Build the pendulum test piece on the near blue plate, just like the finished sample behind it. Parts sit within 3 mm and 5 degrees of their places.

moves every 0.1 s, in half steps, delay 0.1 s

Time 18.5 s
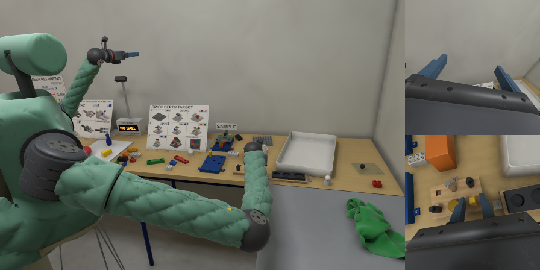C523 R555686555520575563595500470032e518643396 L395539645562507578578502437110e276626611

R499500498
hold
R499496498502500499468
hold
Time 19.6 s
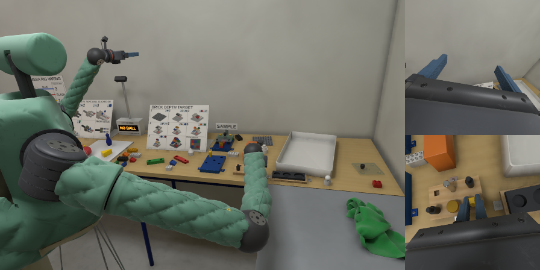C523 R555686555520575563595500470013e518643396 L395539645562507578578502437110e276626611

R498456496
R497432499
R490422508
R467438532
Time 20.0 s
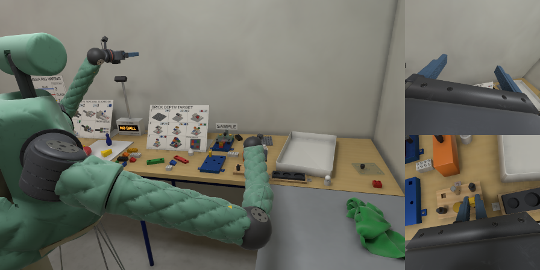C523 R554674556520575564595500470013e520639396 L395539645562507578578502437110e276626611

R443460559e502490565
R428480576
R426492577
R423496577
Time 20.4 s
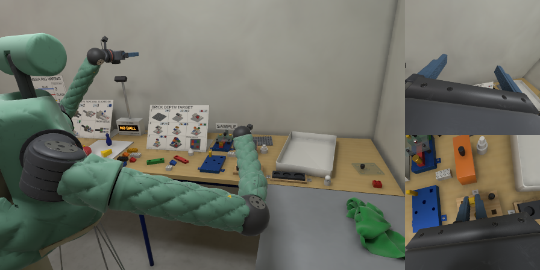C523 R540669571520575563595500470013e519638410 L395539646562507578578502437110e276626612

R423496577
R425494576
R422494578
R425494576500500500500e474498590
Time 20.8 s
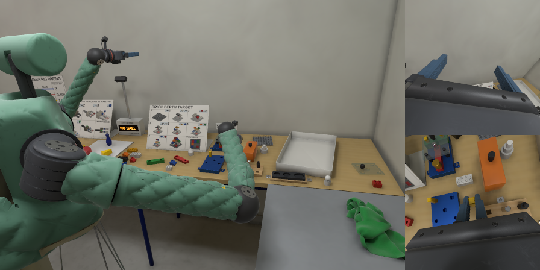C523 R524669588520575563595500470013e514640427 L395539645562507578578502437110e276626612

R431498570e471500584
R447514552
R464536534
R483540514
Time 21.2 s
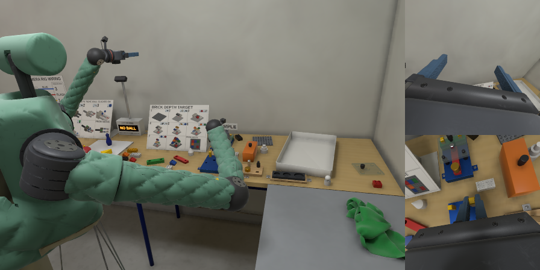C523 R512673601520575563595500470013e509642439 L395539645562507578578502437110e276625612

R495532503
R500526496
R498516496
R499510498
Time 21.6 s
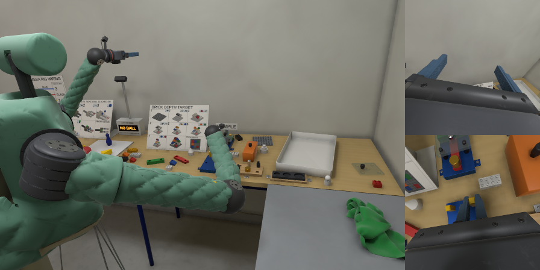C523 R512679601520575563595500470013e507645440 L395539645562507578578502437110e276625612

R499508498
R498504496
hold
hold
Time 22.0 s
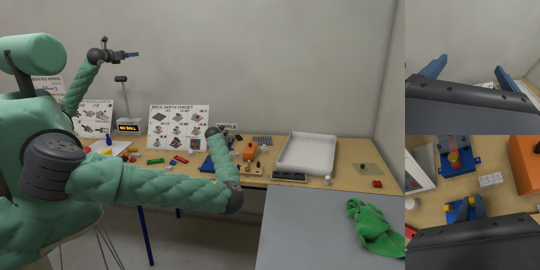C523 R512681601520575563595500470013e507646440 L395539645562507578578502437110e276625612

hold
R499500498
R499504498
R499508498
R501508497
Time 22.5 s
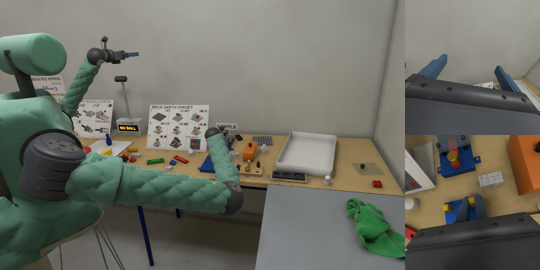C523 R512682601520575563595500470013e507647440 L395539645562507578578502437110e276625612

R501506497
R499506498
R499508498
R499508498
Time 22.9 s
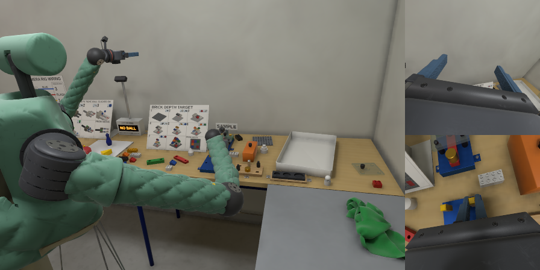C523 R512685601520575563595500470013e506647440 L395539645562507578578502437110e276625612

R498506496
R498506496
hold
hold
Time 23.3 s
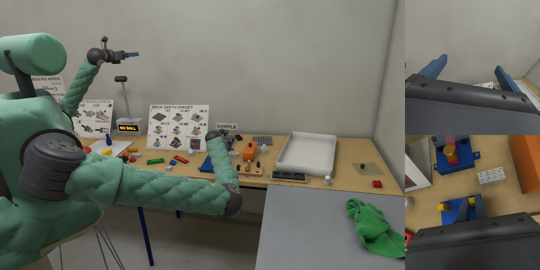C523 R512686601520575563595500470013e506648440 L395539645562507578578502437110e276625612

hold
R499498498500498500514
R499498498500498500512
R501498497500500500500
hold
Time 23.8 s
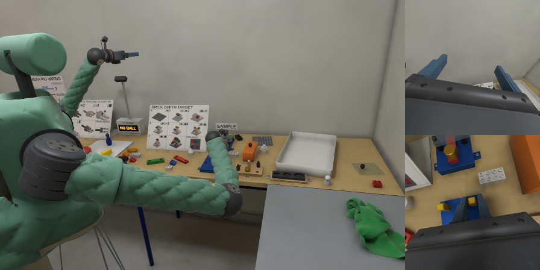C523 R512687601519575564596500471026e506648440 L395539645562507578578502437110e276625612

R498484492
R495462487
R498442471
R505432451
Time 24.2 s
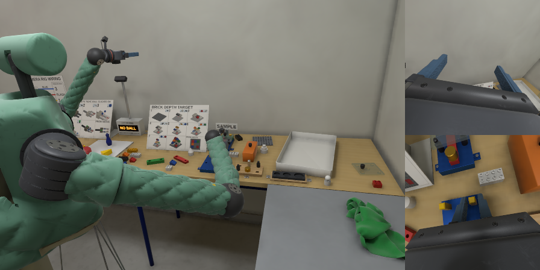C523 R511682600520575564596500471025e508646437 L395539645562507578578502437110e276625612

R518444433500500500503
R531464416e530482435
R540482407498500501506
R544486405
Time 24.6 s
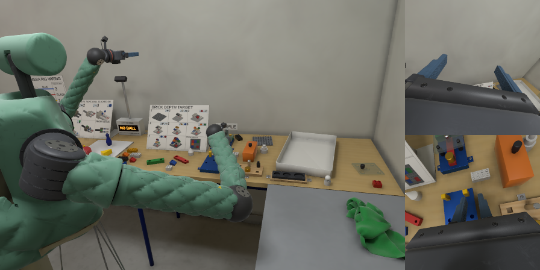C523 R516672585520575563596499470031e515643421 L395539645562507578578502437110e276625612

R542488406
R538490411
R537496418498500501503
R530506435
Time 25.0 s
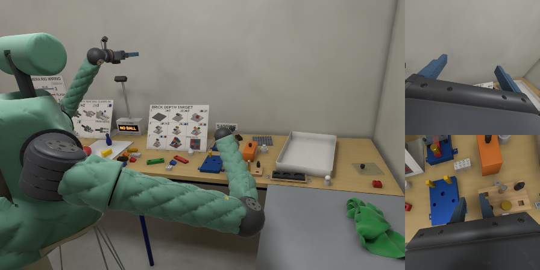C523 R525671565520575563596500470034e518641403 L395539645562507578578502437110e276626612

R523520460
R513532486
R508530498
R503514501
